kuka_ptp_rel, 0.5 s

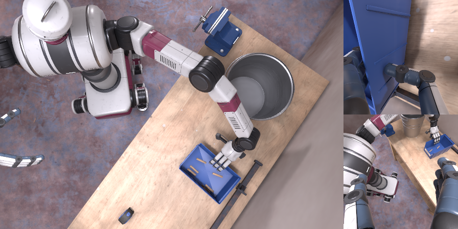R joints 145 33 74 73 -7 -90 36, 419 -66 1461, -23 73 -64, 95 30 -1, 126, tips 0 -75 145, 23 74 147, 0 74 147, -23 74 147. L joints 121 47 1 56 8 -56 -98, 593 553 949, 29 -36 -89, -56 68 -46, 20, tips 0 -17 122, 23 -54 146, 0 -54 146, -23 -54 146. Torso joints 238. Camera 508 328 2251, -11 2 -99, 16 99 1

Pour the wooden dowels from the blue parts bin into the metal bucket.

L: PTP_REL {A1 -0.02, A2 0.32, A3 -0.11, A4 -0.12, A5 0.03, A6 0.06, A7 0.10}
L: GRIP(20.1)
L: SET_thumb({thumb_x 0.0, thumb_y 1.6, thumb_z 4.1})
L: SET_index({index_x 0.0, index_y 5.1, index_z 0.0})
L: SET_middle({middle_x 0.0, middle_y 3.5, middle_z -0.5})
L: SET_ring({ring_x 0.0, ring_y 4.5, ring_z -0.5})
